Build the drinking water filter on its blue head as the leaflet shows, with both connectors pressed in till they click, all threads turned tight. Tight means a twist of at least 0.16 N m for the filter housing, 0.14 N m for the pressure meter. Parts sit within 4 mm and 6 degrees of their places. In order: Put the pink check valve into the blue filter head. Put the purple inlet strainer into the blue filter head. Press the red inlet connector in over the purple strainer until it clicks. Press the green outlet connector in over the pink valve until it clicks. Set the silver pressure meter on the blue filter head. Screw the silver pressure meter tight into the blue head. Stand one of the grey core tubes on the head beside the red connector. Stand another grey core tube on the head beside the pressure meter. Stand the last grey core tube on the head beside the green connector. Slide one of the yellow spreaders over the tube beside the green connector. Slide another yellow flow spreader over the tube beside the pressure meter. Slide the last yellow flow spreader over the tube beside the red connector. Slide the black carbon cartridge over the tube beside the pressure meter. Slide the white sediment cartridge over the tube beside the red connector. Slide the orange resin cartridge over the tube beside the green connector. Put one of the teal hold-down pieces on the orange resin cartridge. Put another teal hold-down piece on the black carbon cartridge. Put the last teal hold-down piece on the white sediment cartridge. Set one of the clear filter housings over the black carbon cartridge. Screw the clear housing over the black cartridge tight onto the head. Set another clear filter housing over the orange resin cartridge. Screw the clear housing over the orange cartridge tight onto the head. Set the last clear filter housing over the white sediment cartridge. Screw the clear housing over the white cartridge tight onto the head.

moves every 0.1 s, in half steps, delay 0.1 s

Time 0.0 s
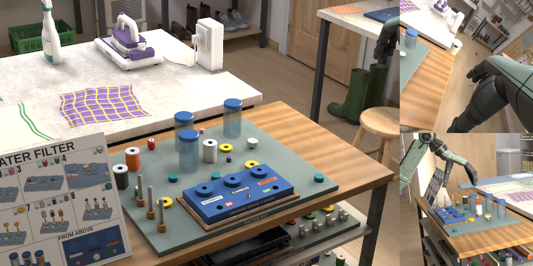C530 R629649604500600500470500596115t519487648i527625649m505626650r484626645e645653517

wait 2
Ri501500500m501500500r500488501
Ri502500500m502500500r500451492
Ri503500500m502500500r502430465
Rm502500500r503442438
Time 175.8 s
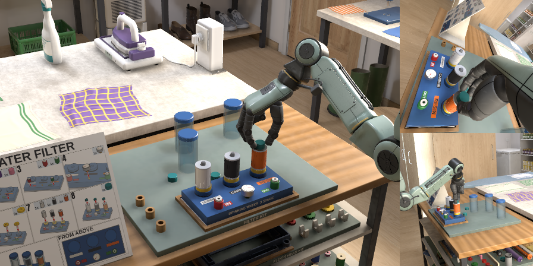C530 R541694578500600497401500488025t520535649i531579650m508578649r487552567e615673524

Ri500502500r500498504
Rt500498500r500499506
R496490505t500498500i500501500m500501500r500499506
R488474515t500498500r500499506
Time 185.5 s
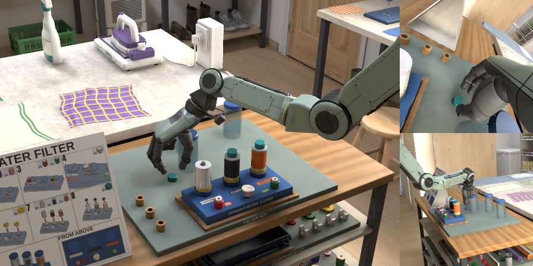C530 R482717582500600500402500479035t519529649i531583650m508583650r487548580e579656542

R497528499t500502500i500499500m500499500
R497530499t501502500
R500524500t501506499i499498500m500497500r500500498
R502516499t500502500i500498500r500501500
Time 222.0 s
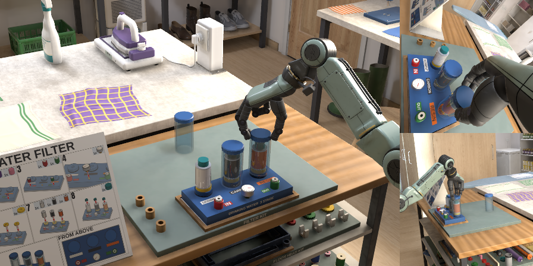C530 R541689577499600499403500523050t518522648i531591650m508592650r486552567e619674517

R500500500500544500500
R499500498502558499500t502519497
R499500498502568499500
R499502498500570500500
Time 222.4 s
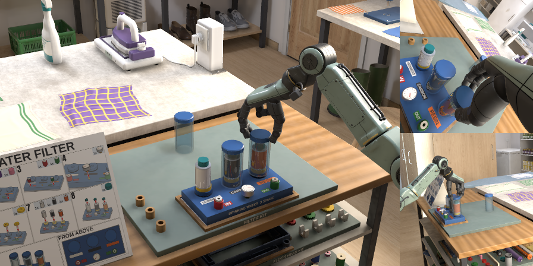C530 R541689577499600500421500561051t518522649i531591650m508592650r486552567e622675511

R499502498500570500500
R499500498500570500500
R497502499499572498500
R497502499499576498500
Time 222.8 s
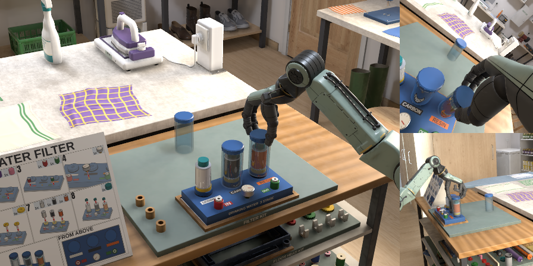C530 R540689577499600500464500593050t518522649i531591650m508592650r486552567e620675511

R497500499499574498500
R497500499499570498500t503519497
R497500499499550498500
hold
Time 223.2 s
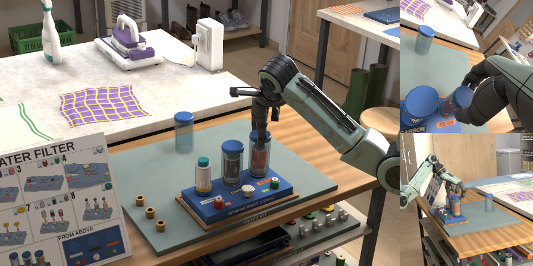C530 R540689577499600501512499599050t518522649i531591650m508592650r486552567e610673514

R499500498
hold
R499500498500500500500t503517497i499491498m500491498
Rt501508499i500496499m500496499
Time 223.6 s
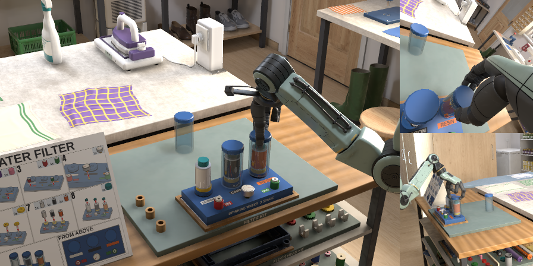C530 R540689577499600501514499599050t518522649i531591650m508592650r486552567e610673515

Rt499500500i500501500m500501500
Rt500499500
Rt500499500
Rt500499500i500501500m500501500
Rt500498500i500502500
Rt500497500i500503500m500503500
Rt500499500i500501500m500501500
R500486500t500496500i500503500m500504500r500499502
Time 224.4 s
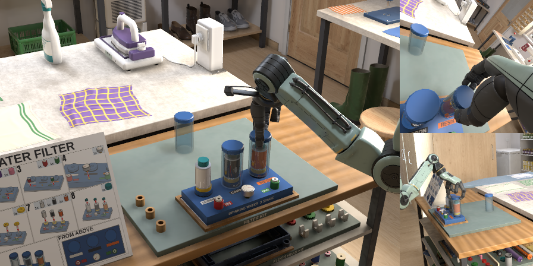C530 R540689577499600501514499599058t518518649i531595650m508596650r486552567e610673515

R501466502t501496500i500502500m500502500r500498506
R512464512502500499500t501497500m500501500r500499506
R523476526503500498500t501499500m500499500r501499507
R533494534505500497500r501499506
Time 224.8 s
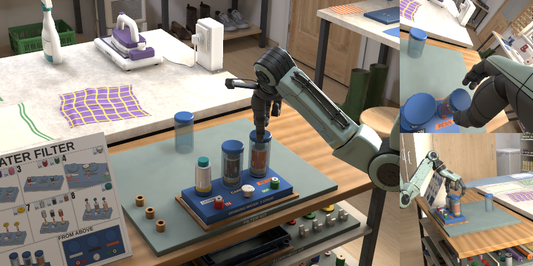C530 R542683578499600502514499599064t519515649i531597650m508598650r486550573e608673516

R534508536506500499500r500498505
R514514519r500499503
R489512497502500499500
R473508491502498499500
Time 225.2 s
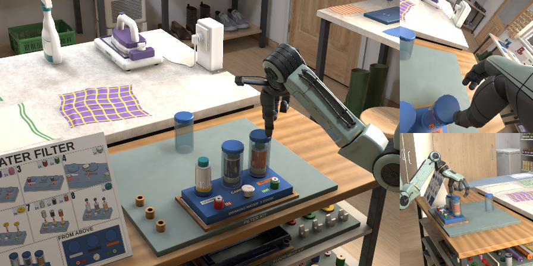C530 R546684584500600504514496599063t518515649i531597650m508597650r486548579e610673516

R465508496502494499500t503499500
R462508507502490499500
R466508517502486499500t504500501
R474508526502486499500t505501501
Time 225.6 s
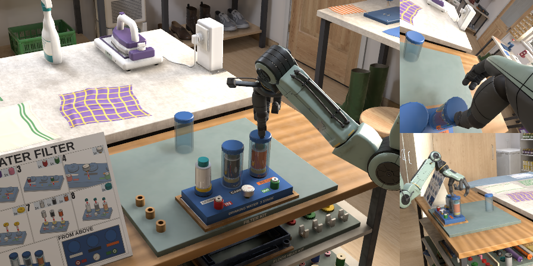C530 R539684584500600504508496600065t517514648i531597650m508597650r487548579e606672518

R483508529502486499500
R491508531503486501500t504504500
R500508531503486501500t503505500
R510508527503486501500
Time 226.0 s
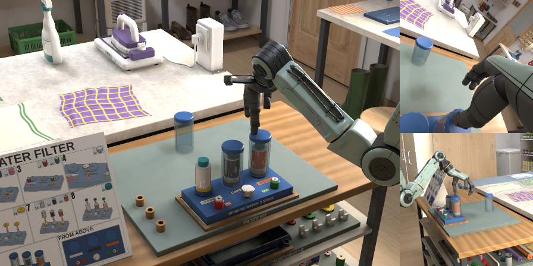C530 R536684590500600504497496600066t521512649i531597650m508597650r487548579e605672520

R518508522503486501500t501506500
R523508511503486501500t499506500
R527508502502486499500t497505500
R525508491502486499500
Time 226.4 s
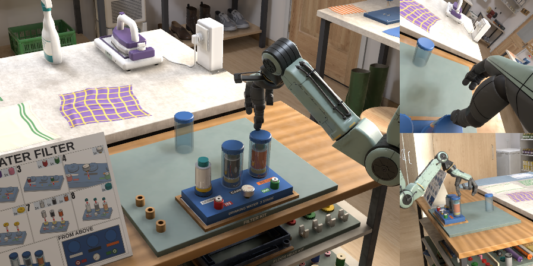C530 R540684594499600504486496599062t524516649i531597650m508597650r487548579e610673519

R522508482502486499500t495501500
R515508474502486499500t495499500
R507508470502486499500t495496500
R496508467502486499500t496494500
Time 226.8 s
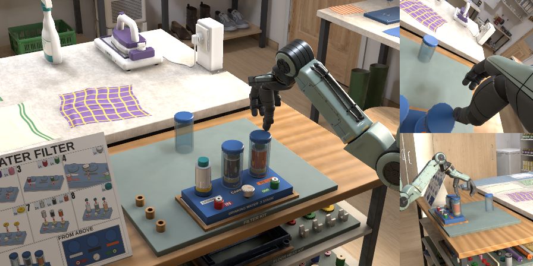C530 R544685590499600504476496597056t520522648i531597650m508597650r487548579e615674515

R486508466502484499500t497492500
R477508470502484499500t500492501
R469508477500486500500t502492501
R463508485500486500500t504493501
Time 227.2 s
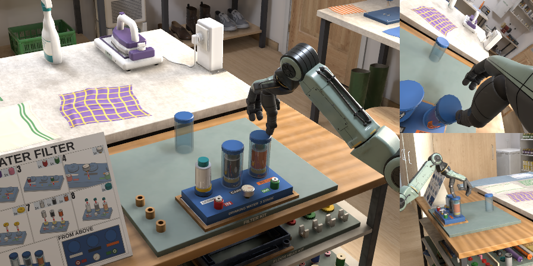C530 R541685584499600505465495594061t515517648i531597650m508597650r487548579e616674514

R462508495500486500500t505495500
R464508506501486502500t506497500
R466508514501486502500t506499500
R475508520501486502500t506502501
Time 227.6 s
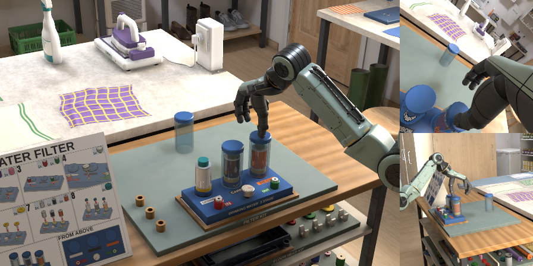C530 R534685584498600504457496590068t516510648i531597650m508597650r487548579e613674516

R484508527501486502500t505504501
R495508529501486502500t504507501
R503508528503486501500t501509500
R512508523503486501500t498509500
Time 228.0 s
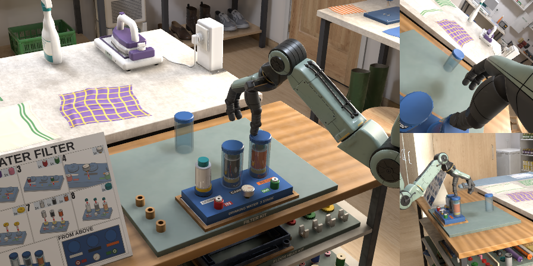C530 R530685589498600503446497584069t525509649i531597650m508597650r487548579e610673520

R520508518504486502500t496509500
R526508508504486502500t495508500
R528508499503486501500t493506499
R526510489502486499500t493504499
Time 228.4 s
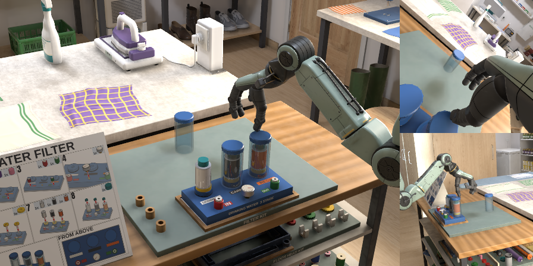C530 R535685592497600503437496578061t525517649i531597650m508597650r487548579e614673519

R521508480502486499500t492501499
R514508473501484502500t493498500
R508508467501484502500t494495500
R497508464500486500500t497493501
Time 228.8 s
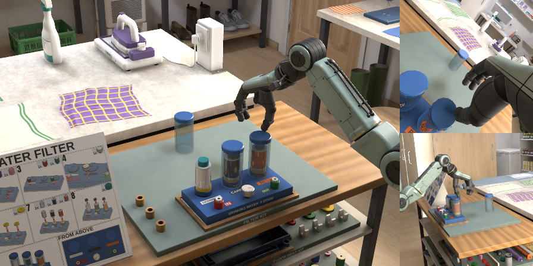C530 R538685588496600503429495571055t517523648i531597650m508597650r487548579e618674515

R487508463500486500500t499491501
R476508468500484500500t503491501
R468508475500484500500t505492501
R466508486500486500500t507494501
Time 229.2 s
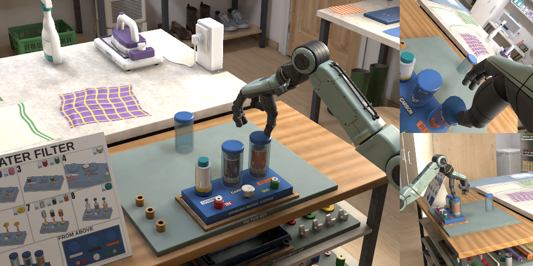C530 R535685581496600503422495562063t513515648i531597650m508597650r487548579e618674515

R464508494500486500500t508497501
R465508505499486503500t508500501
R469508514499486503500t507503501
R478508521501486502500t506506501
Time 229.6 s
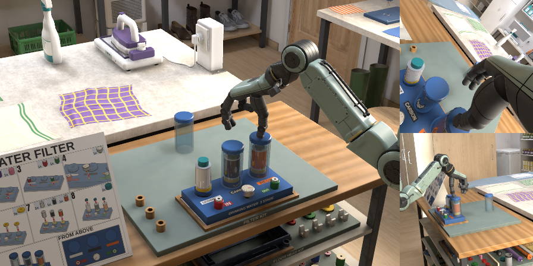C530 R528686581497600502416496553071t519508649i531597650m508597650r487548579e613673519

R487508525501486502500t503508500
R497508525499486503500t500509500
R507508526500486504500t498509500
R517508520502486503500t496508500
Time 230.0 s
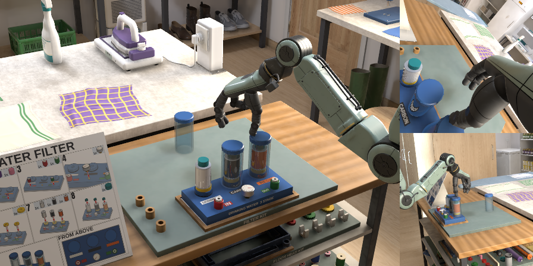C530 R526686585497600501410496544067t525511649i531597650m508597650r487548579e610672524

R523508514501486502500t495508499
R526508505501486502500t493506499
R527508495501486502500t493503499
R527508486503488501500t492499500
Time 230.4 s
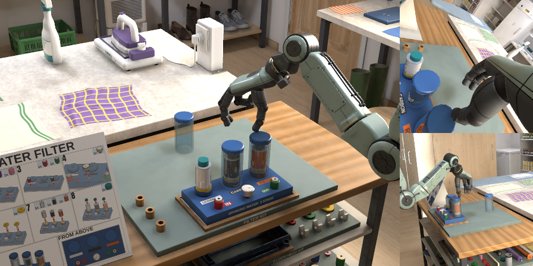C530 R531686587496600501406495535057t523521648i531597650m508597650r487548579e613672524

R525508480t493496500
R518508472t495493501
R509508469t498491501
R498508466t501490501
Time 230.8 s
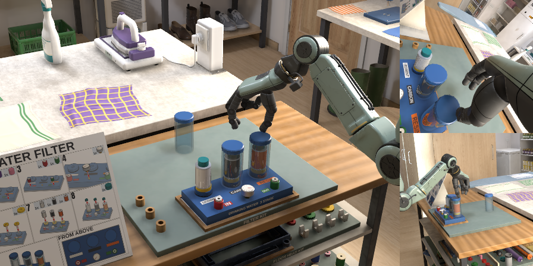C530 R535686583495600502405495531056t514522648i531597650m508597650r487548579e616673520

R487508468t504491501
R480508475t505493501
R474508481t507495501
R486502490497500499500t507498501
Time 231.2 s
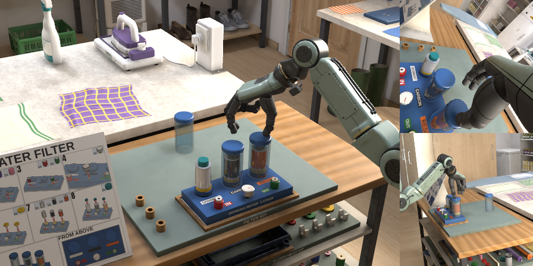C530 R532686577496600502405495531066t514512648i531597650m508597650r487548579e616674518

R510490496t508500501
R536490501498500497500t505501500
R554500504499500494500t500503500
R544518503497500495500t498504500
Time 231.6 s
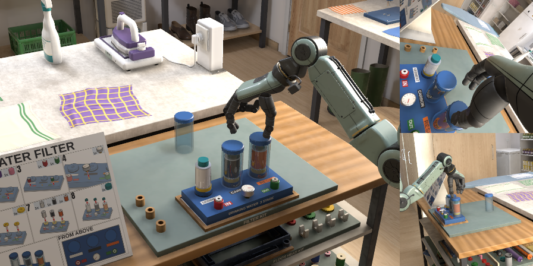C530 R536685577499600501405498531067t522512649i531597650m508597650r487548579e617674518

R517532501t498500500i500499500m500499500
R500530500t499502500i500498500m500498500
R498518501i500499500m500499500
R500508500t500511499i500495500m500495499r500500498
